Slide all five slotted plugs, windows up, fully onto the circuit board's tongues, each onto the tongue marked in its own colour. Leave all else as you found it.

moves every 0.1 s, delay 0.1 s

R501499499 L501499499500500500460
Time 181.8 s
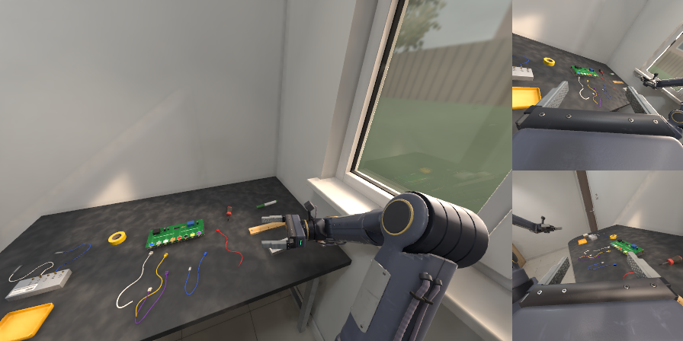C527 R505610351400507502503512599110e567549296 L359607271539507592584456468110e398558200

L507503506499499501460
L515510516497498502460
R501500500 L523515526493497504500
L529519533489495506500
L532520536486493507500
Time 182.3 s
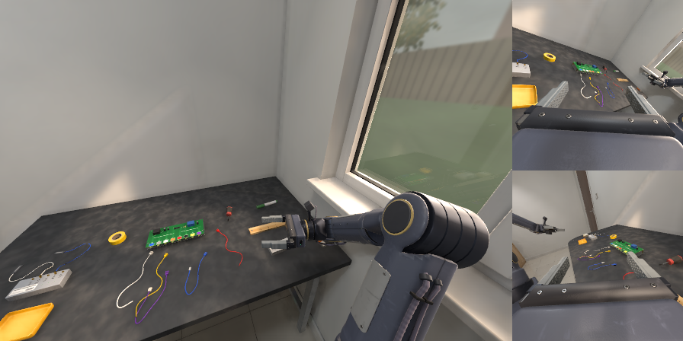C527 R505610351400507502503512599110e567549296 L366612279535515592587458474110e401555203

L532521536486493507500
L531521535486493507500
L531521536486493507460
L531520535486493507460
L531521535486493507460
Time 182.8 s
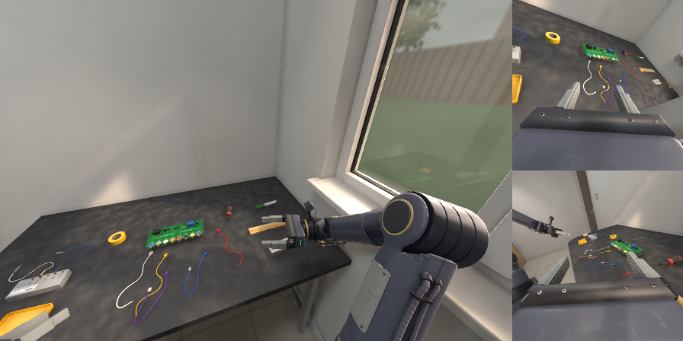C527 R505610351400507502503512599110e567549296 L383624300520543588594465496059e414546210

L530521534486493507470
L530521534486493507500
L525516528489495506500
L514508517495497504500
L509504510497497502500
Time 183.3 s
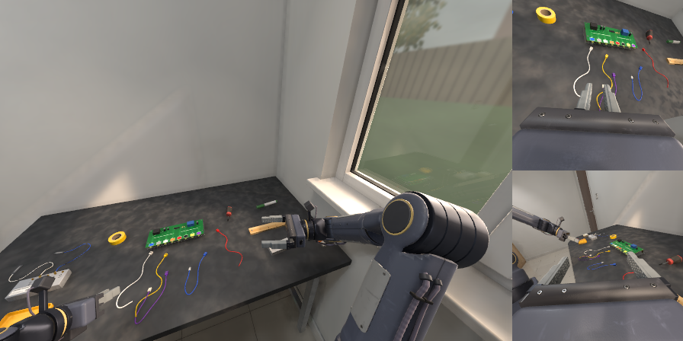C527 R505610351400507502503512599110e567549296 L398635317505563577597477513021e411547213

L507504508497498502500
L508504509497499502500
L508505508497498501500
L508505508497498501500
L507505508497498502500
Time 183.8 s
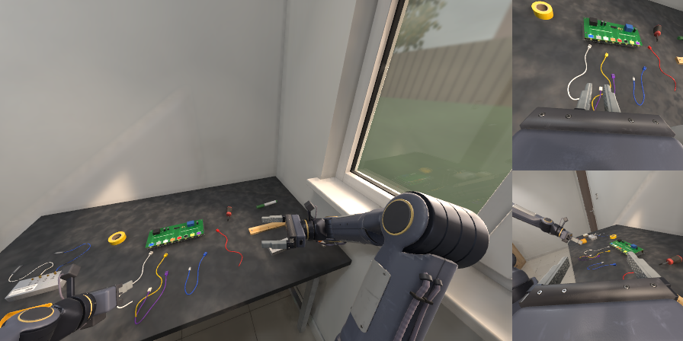C527 R505610351400507502503512599110e567549296 L402638322499568573597481518021e409547219

L508504508497499502500
L509504508496499502500
L508505508496498502500
L508505509497498502500
L508506509497498502500
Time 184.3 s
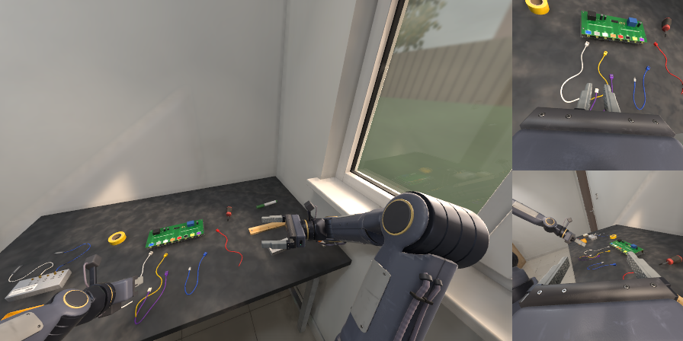C527 R505610351400507502503512599110e567549296 L406640327495572569597486522021e416544229

L508505508496498502500
L508504508496498502500
L510506511496498502500
L514511516494497503500
L517512519493496504500
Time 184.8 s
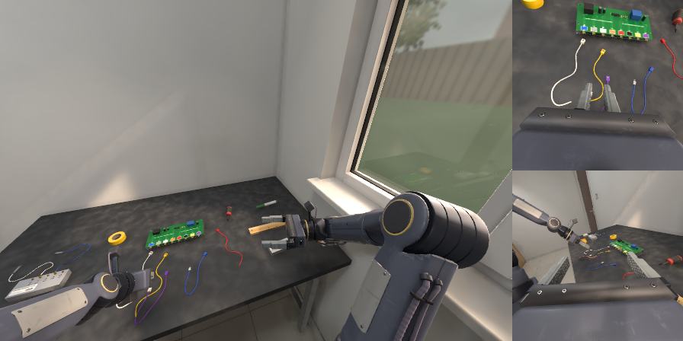C527 R505610351400507502503512599110e567549296 L411645334489578561596492527021e431542246

L516509517494497504500
L511506512495498503500e540507524
L507504508497498502500
L505503505498499502500
hold
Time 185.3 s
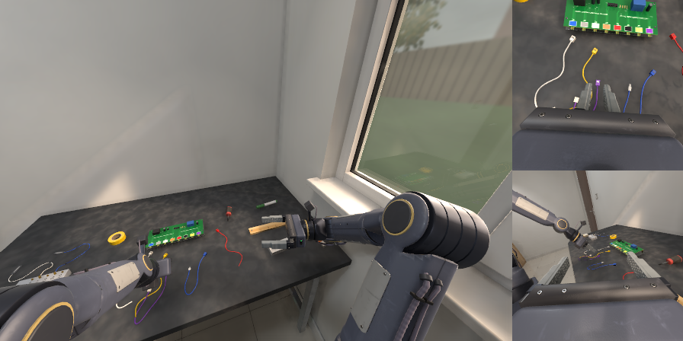C527 R505610351400507502503512599110e567549296 L417648341482582554595499532021e448545257

L500500500500500500500
hold
hold
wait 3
L500499498
hold
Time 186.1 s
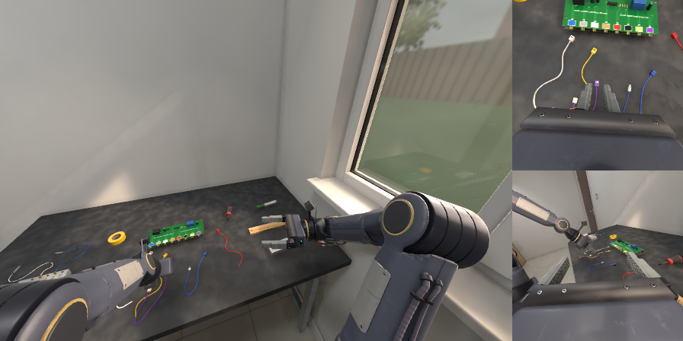C527 R505610351400507502502512599110e567549296 L417649341482582554595500532021e450545258

hold
hold
L498508504e499505511
L496517508e495509520
L495521510
L496519509
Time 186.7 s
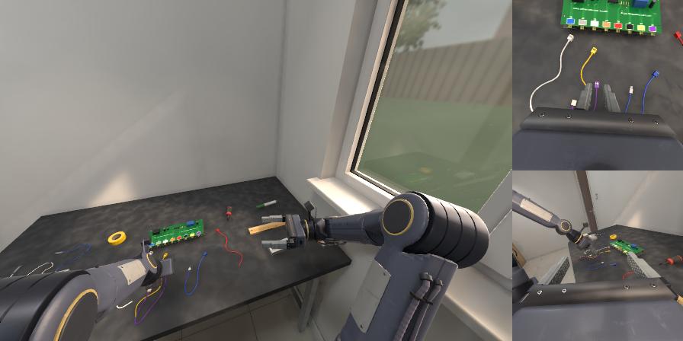C527 R505610351400507502503512599110e567549296 L416652343482582554595500532021e450547262

L498514507
L499509503
L499504501
hold
hold
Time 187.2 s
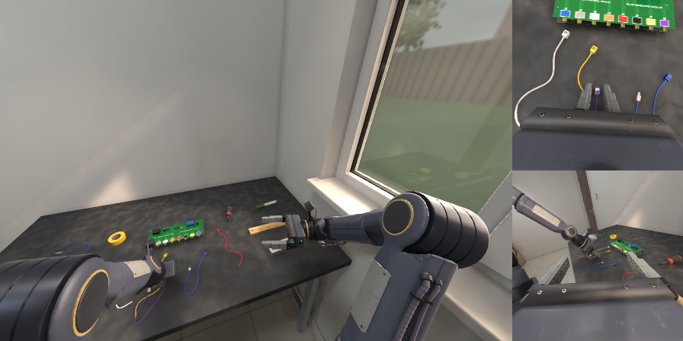C527 R505610351400507502503512599110e567549296 L415660346482582554595500532021e445551269

L500499499500500500479
hold
hold
hold
hold
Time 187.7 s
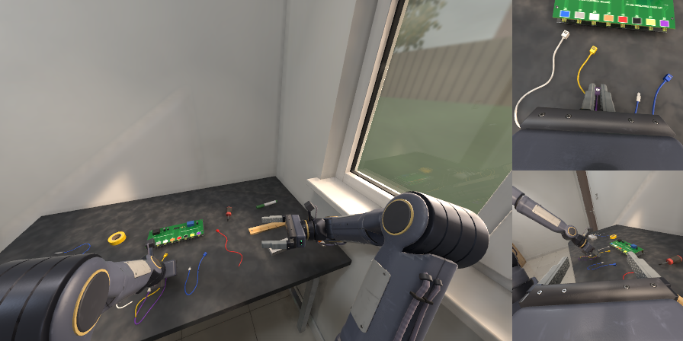C527 R505610351400507502502512599110e567549296 L415660346482582554595500532009e445551269

hold
hold
hold
L500489499
L502480502
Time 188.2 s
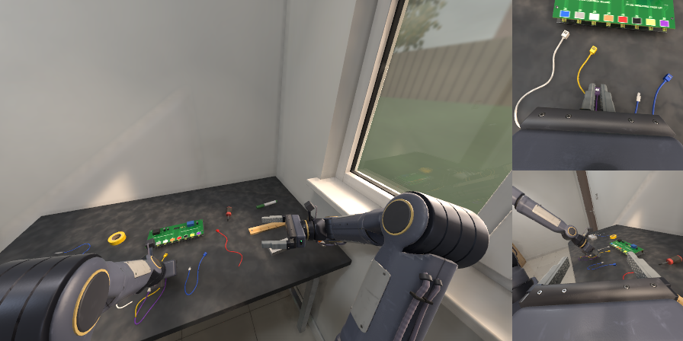C527 R505610351400507502502512599110e567549296 L415658346482582554595500532009e447550268

L509478514
L517481526e540511509
L523488535500499500500e545519518
L526496538e543526523
L526499539e538530523
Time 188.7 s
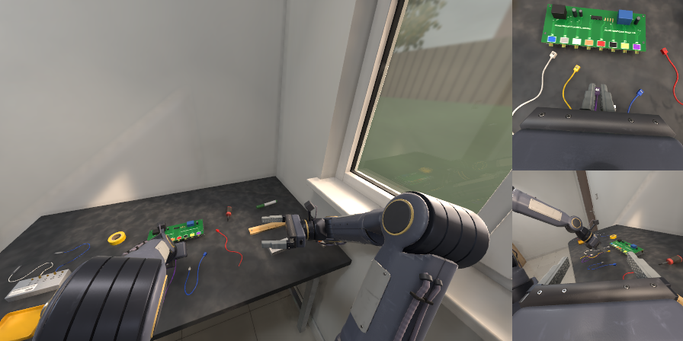C527 R505610351400507502503512599110e567549296 L425650361482583553594500533009e467557274

L524500537e534533521
L522500534
L518502530501500500500
L511504524
L505507518e506520514
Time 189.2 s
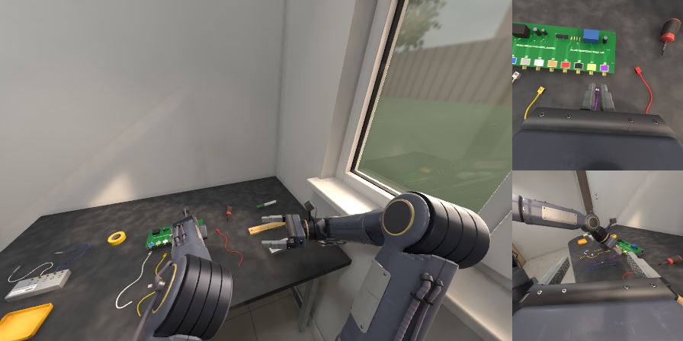C527 R505610351400507502503512599110e567549295 L435651378481583553594500533009e478570282

L502507512e506518511
L499506506e503512508
L498502503e500506505
L498500502e499503503
Le499502501
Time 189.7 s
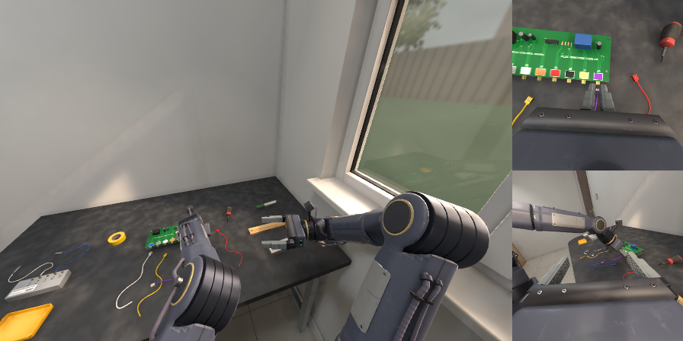C527 R505610351400507502502512599110e567549296 L435654383482582554594500533009e480578287

hold
L500499499500499500500
hold
hold
L499499500
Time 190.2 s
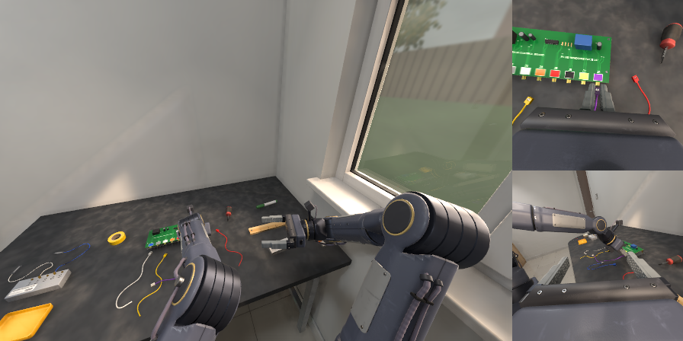C527 R505610351400507502502512599110e567549295 L435654384481582553594500534009e480578287

L498499501
L498499501
L498499501
L498499502
L498499503
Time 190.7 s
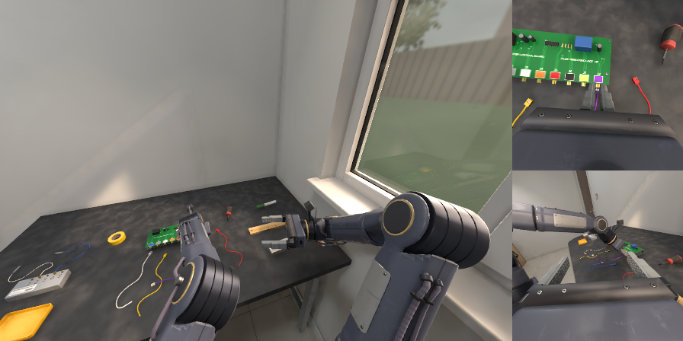C527 R505610351400507502502512599110e567549296 L435654385481583553594500534009e480578288

L498499503
L497499505
L497499506
L497499507
hold
